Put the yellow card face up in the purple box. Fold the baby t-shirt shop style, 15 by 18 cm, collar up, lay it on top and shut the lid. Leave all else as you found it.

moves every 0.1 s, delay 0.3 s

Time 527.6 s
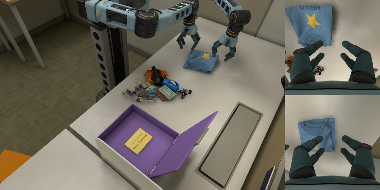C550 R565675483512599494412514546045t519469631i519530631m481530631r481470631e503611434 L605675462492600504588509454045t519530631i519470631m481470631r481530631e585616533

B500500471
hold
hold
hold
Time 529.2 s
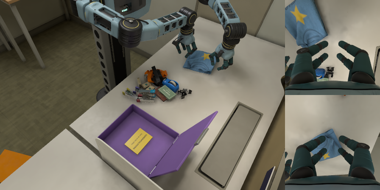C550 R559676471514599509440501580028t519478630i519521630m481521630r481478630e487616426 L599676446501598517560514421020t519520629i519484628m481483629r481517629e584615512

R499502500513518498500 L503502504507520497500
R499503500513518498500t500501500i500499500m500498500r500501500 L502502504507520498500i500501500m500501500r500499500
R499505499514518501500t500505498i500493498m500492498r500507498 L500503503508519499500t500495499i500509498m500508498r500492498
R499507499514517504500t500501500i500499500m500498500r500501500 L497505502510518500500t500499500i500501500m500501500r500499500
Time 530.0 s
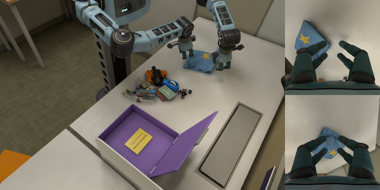C550 R560679471522592531478473594028t519477631i519522631m481521631r481478630e480624420 L601678448516594531520528406029t519523631i519479630m481479630r481521630e581614506

R499510498515517506500 L494506503512518501500
R500510498515517506500 L494507503512517501500
R500509498516517506500 L494507502512517501500
R499510498516517507500 L494507503512517501500
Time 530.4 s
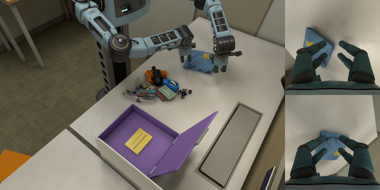C550 R560682470523587544500455589030t519477631i519523631m481523631r481477631e476630419 L599681449522589541500542409029t519523631i519478631m481478631r481522631e577615501

R499510497516517507500 L494506503512518501500
R500510499515516506500 L494507503512517501500
R501512503510512504500 L495508504509512501500
R503513507 L497509504
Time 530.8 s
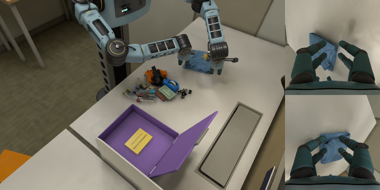C550 R561686470526580555521440577030t519477631i519523631m481523631r481477631e473635419 L598684449530582548481554418030t519523631i519477631m481477631r481523631e573617497

R505515511 L499510505
R505514513 L499509505
R503510510 L499506504
R501505505
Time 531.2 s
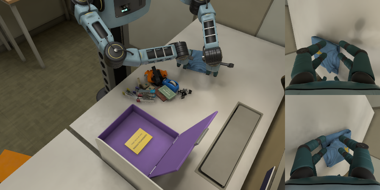C550 R562690471530574560534433566030t519477631i519523631m481523631r481477631e471640420 L597687450536578552470562427030t519523631i519477631m481477631r481523631e571619495

hold
hold
hold
R499501506
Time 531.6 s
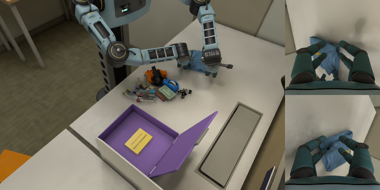C550 R563693474530574560534433566030t519477631i519523631m481523631r481477631e472641423 L597689451536578551470562427030t519523631i519477631m481477631r481523631e571620495

R500503510
R501503513
R503501511
R503500510
R503499509
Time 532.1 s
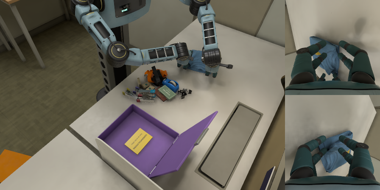C550 R563694475530575559534433567030t519477631i519523631m481523631r481477631e473642423 L597689451536578551470562427030t519523631i519477631m481477631r481523631e571620495

R503499509
R503499508t500506500i500494500m500495500r500504500
R502500506
R500501502t500506500i500494500m500495500r500504500
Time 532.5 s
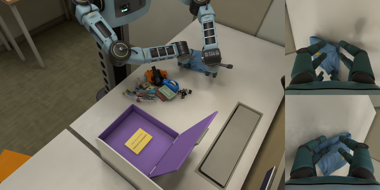C550 R564694479530574560534433566030t519477631i519523631m481523631r481477631e475642425 L597689451536578551470562427030t519523631i519477631m481477631r481523631e571620495

R498502500t500504500i500495500m500495500r500504501
R498502498r500504500
R498501499i500498500m500499500r500501500
Rm500499500r500503500
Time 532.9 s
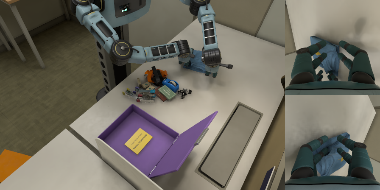C550 R566694481530574559534433566019t519483631i519518631m481519631r481480631e476642427 L597689451536578551470562427030t519523631i519477631m481477631r481523631e571620495

Rm500499500
Rt500506500i500494500m500495500r500505500
Rr500505500
R498500500t500506500i500494500m500495500r500505500
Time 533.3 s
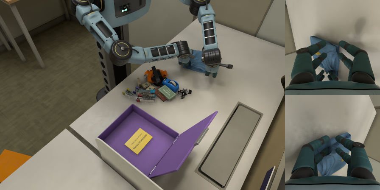C550 R565695480530574559534433566014t519485631i519515631m481516631r481483631e476642426 L597689451536578551470562427030t519523631i519477631m481477631r481523631e571620495

Rt500506500i500494500m500495500r500505500
Rt500506500i500494500m500495500r500505500
R499499500t500506500i500494500m500495500r500505500
Rt500506499i500493499m500494499r500506499
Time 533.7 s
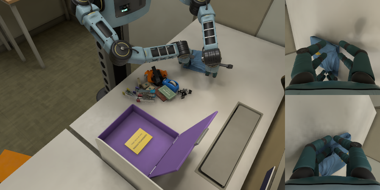C550 R565695480530574559534433566002t519491631i519509631m481511631r481489631e476642426 L597689451536578551470562427030t519523631i519477631m481477631r481523631e571620495

Rm500493499r500507499
R499499500m500492499r500507499
Rt500506497i500491496m500492497r500507497
Rt500513494i500482491m500483491r500516492
Rt500519490i500472484m500474485r500526485
Rt500522487i500467479m500469480r500531480
Ri500467478m500469480
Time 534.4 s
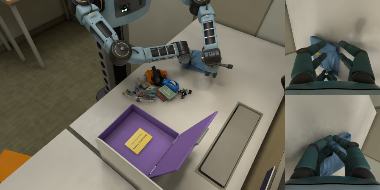C550 R565695480530574559534433566000t519496632i519507633m481509633r481491632e475642426 L597689451536578551470562427030t519523631i519477631m481477631r481523631e571620495

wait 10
R499492501
R500485502499500501500
R500480503498500501500
R500479503497500501500
R501478505496500500500
R502478506494500500500
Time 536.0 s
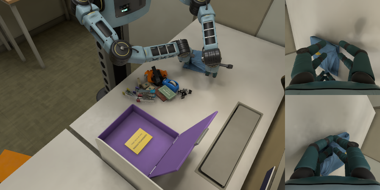C550 R565692480530575559534434567000t519497632i519506633m481508633r481492632e476641426 L597689451536578551470562427030t519523631i519477631m481477631r481523631e571620495

R502478508493500499500m500469480
R502479507493500499500
R501485505
hold
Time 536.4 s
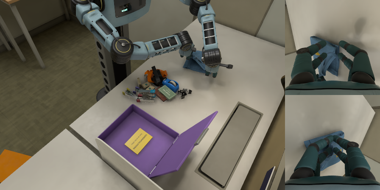C550 R566685481530578555534438570000t519497632i519506633m481508633r481492632e478637424 L597689451536578551470562427030t519523631i519477631m481477631r481523631e571620495

R499497501
hold
hold
hold
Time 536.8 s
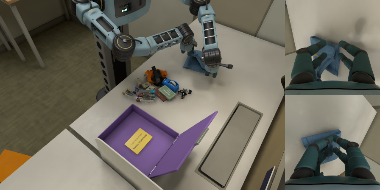C550 R567681483530581551534441573000t519497632i519506633m481508633r481492632e480633424 L597689451536578551470562427030t519523631i519477631m481477631r481523631e571620495

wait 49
R502493505497500500500
R505488510495501500500
R508484513494501499500
R509483514493501499500
R508483514493500500500
R508484513494500500500
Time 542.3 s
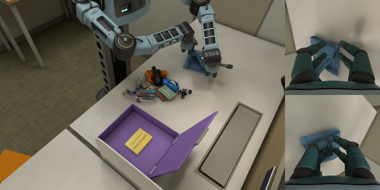C550 R567679484530582549534443575000t519497632i519506633m481508633r481492632e481631425 L597689451536578551470562427030t519523631i519477631m481477631r481523631e571620495

R505489509496500500500
hold
hold
hold
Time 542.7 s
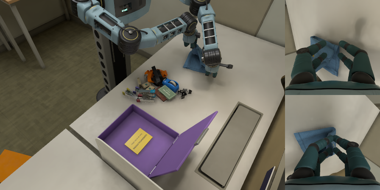C550 R571674489530585542534449579000t519497632i519506633m481508632r481492632e487626429 L597689451536578551470562427030t519523631i519477631m481477631r481523631e571620495

hold
hold
hold
hold
hold
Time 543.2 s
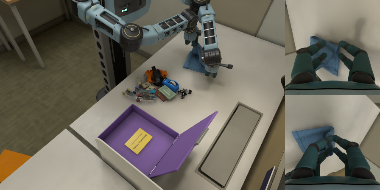C550 R571672490531586541534450580000t519497632i519506633m481508632r481492632e488625430 L597689451536578551470562427030t519523631i519477631m481477631r481523631e571620495

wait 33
L493502507
L488505513500500501500
L484507518
L484508519500500502500
L490507517
L497506515
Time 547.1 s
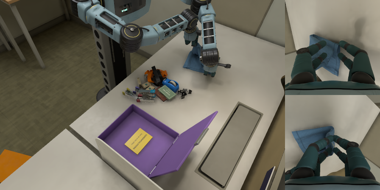C550 R571672489531586541534450580000t519497632i519506633m481508632r481492632e488625430 L595690454535578551470561427030t519523631i519477631m481477631r481523631e572620497

L502505513
L504505512
L504503510
L504501510
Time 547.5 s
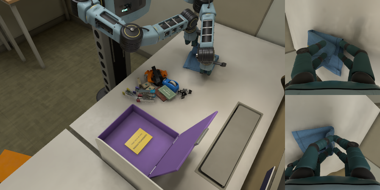C550 R571672490531586541534450580000t519497632i519506633m481508632r481492632e488625430 L592693459534579551469561427030t519523631i519477631m481477631r481523631e577621502

L503500510
L503499509
L503499509
L503499509t500495500i500505500m500505500r500495500
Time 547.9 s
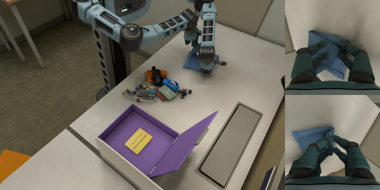C550 R572672490531586541534450580000t519497632i519506633m481508632r481492632e488625430 L594694463534579551469561427030t519523631i519477631m481477631r481523631e579621505

L502500506
L500500502t500494500i500505500m500505500r500495500
L499500498t500499500i500501500m500501500r500499500
L498500497t500495499i500508498m500508498r500492498
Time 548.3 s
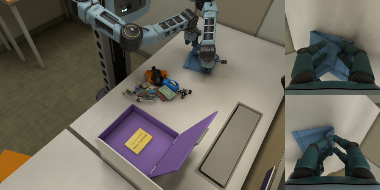C550 R572672490531586541534450580000t519497632i519506633m481508632r481492632e488625430 L595694466534579551469561427026t519521631i519479631m481479631r481521631e581620508

L498500497t500495500i500505500m500505500r500495500
L498500498t500495500
L498500498t500496500i500503501m500503501r500497501
Lt500495500i500504500m500504500r500496500
